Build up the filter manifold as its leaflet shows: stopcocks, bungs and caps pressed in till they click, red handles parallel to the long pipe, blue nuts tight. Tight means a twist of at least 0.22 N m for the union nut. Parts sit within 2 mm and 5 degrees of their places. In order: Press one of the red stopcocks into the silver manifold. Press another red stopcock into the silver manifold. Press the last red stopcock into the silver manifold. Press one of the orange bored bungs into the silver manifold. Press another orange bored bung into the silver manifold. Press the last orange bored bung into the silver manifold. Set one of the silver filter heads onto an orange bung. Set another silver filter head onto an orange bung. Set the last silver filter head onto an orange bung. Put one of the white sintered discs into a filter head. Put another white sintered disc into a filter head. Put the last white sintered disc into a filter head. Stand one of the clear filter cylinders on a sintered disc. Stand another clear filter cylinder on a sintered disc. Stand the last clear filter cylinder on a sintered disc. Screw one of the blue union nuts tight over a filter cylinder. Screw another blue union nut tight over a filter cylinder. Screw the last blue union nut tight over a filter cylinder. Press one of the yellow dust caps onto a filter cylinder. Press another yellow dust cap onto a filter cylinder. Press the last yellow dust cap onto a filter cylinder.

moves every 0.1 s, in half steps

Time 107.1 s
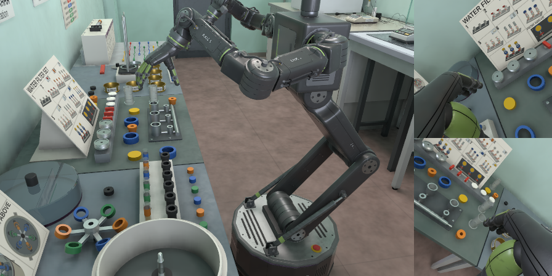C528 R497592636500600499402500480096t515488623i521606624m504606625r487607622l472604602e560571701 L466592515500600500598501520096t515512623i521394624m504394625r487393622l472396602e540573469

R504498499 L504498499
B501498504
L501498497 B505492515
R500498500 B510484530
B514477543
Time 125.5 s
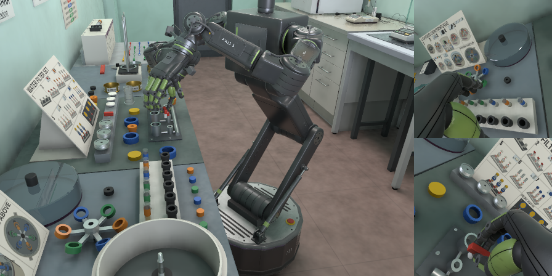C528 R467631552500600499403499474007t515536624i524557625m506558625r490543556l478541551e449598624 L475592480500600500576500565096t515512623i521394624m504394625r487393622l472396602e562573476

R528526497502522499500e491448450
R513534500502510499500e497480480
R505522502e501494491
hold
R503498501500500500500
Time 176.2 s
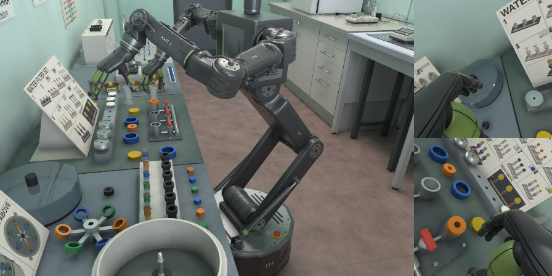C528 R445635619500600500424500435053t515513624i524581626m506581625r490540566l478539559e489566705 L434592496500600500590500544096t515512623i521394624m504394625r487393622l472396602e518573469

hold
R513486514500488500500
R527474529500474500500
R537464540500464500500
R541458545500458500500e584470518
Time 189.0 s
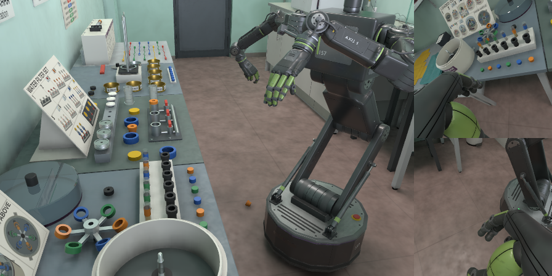C528 R571666757508587549576526441053t515513624i524581626m506581625r490540566l478539559e598575719 L560592489500600499575501566096t515512623i521394624m504394625r487393622l472396602e647573485

R469468460503508503500e472452499
R472472450502508499500e467454497
R477476440499510498500e464456493 Le500500500
R488480434499512496500e465456491
R494484428499512492500e462462488
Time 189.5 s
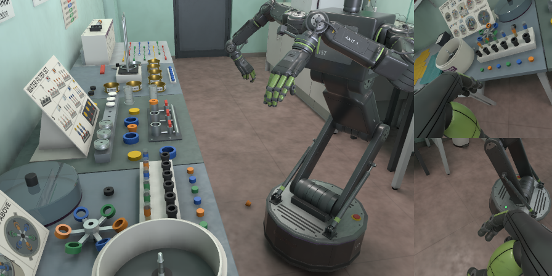C528 R566660742514586549571525434053t515513624i524581626m506581625r490540566l478539559e589562718 L560592488500600499575500566096t515512623i521394624m504394625r487393622l472396602e648573485

R501488428500512487500e452464483
R503492435505508484500e440474478
R503494448511504477500e431486473
R500500462518498473500e421508468
R501510472523492469500e414524460
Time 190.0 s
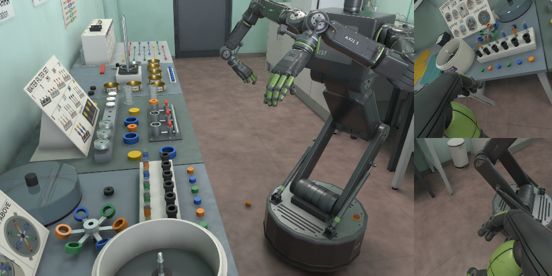C528 R567659727533575557573518434053t515513624i524581626m506581625r490540566l478539559e572557712 L560592488500600499575501566096t515512623i521394624m504394625r487393622l472396602e647573485

R506520475525488468500e415542455
R510532467528486469500e424558452
R504546456530484477500
R481562439534482495500
R456572422537480515500e460584450
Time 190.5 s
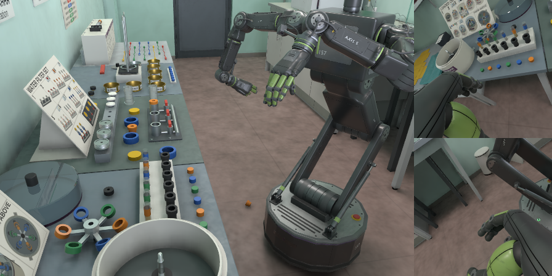C528 R567669718537551578584518449053t515513624i524581626m506581625r490540566l478539559e552574698 L560592488500600499575500566096t515512623i521394624m504394625r487393622l472396602e647573485

R442578406533484533500e477584459
R448580397528492543500e489582462
R453576389523500549500e495580460
R466574383518508553500e504580463
R478570381513516555500e514578466
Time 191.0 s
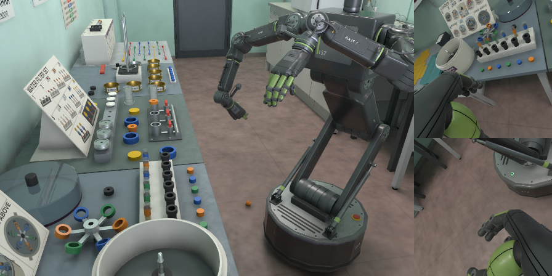C528 R552693686516538591566564461053t515513624i524581626m506581625r490540566l478539559e549597687 L560592488500600500575500566096t515512623i521394624m504394625r487393622l472396602e647573485

R486566380509524556500e522578467
R492560384507534557500e529576469
R498554391506542555500e536572471
R505550397506550553500e545572472
R509546408505558551500e552566474
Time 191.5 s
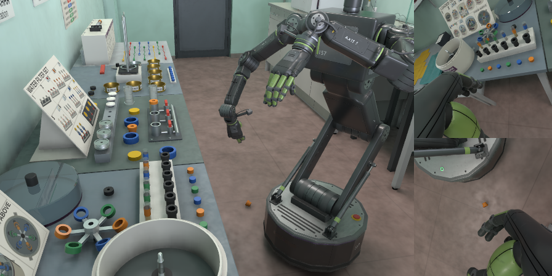C528 R553710655532542585509588453053t515513624i524581626m506581625r490540566l478539559e559619678 L560592488500600500575500566096t515512623i521394624m504394625r487393622l472396602e647573485

R509540423506564549500e557560476
R511538433507570546500e564558478
R513536451509574544500e568552481
R514532466512578540500e570546482
R511526482513580538500e571538484
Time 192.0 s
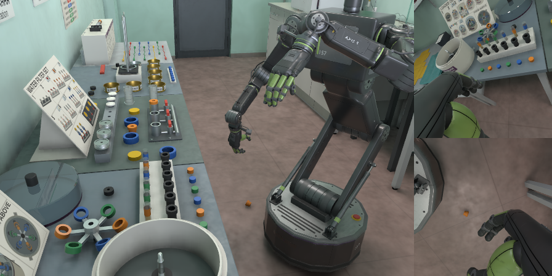C528 R558720639564555554447582480053t515513624i524581626m506581625r490540566l478539559e576634672 L560592488500600500575500566096t515512623i521394624m504394625r487393622l472396602e647573485

R504514492514582535500e565532486
R489492499515580533500e554522490
R474470505517580530500e542516492
R462456511515580531500e534510495
R458450521514580529500e531508498
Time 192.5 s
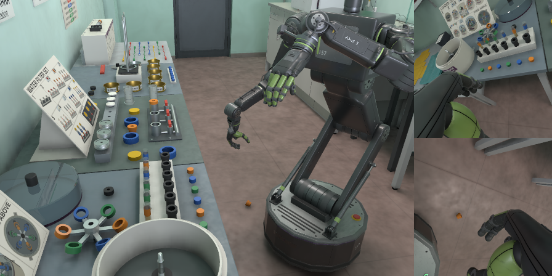C528 R553717639571569512432564536053t515513624i524581626m506581625r490540566l478539559e591640669 L560592488500600500575500566096t515512623i521394624m504394625r487393622l472396602e647573485

R469458532514578527500
R484474539513574525500
R499492545513572521500
R512510547513566519500
R521520548511560520500e544500506
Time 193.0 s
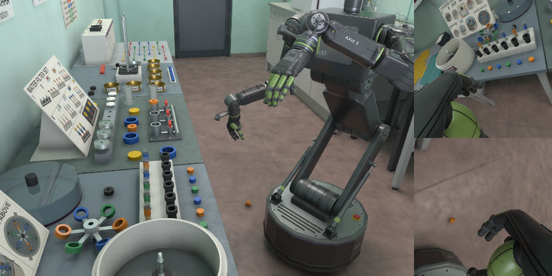C528 R549714650546585476467542585053t515513624i524581626m506581625r490540566l478539559e602641669 L560592488500600500575500566096t515512623i521394624m504394625r487393622l472396602e647573485

R528524550510554518500e544496510
R532526550512552517500e545496508
R537526551512548515500e544496506
R537524551512544515500e544496504
R537522551511542513500e541494503
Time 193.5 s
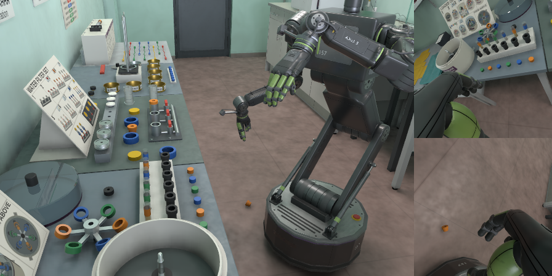C528 R557721664520593469505530595053t515513624i524581626m506581625r490540566l478539559e614640671 L560592488500600500575500566096t515512623i521394624m504394625r487393622l472396602e647573485

R535518547511538513500e537494504
R535514545511534513500e534492505
R533512541510532511500e531492504
R531510540510530509500e528494501
R529508536507524508500e524494502
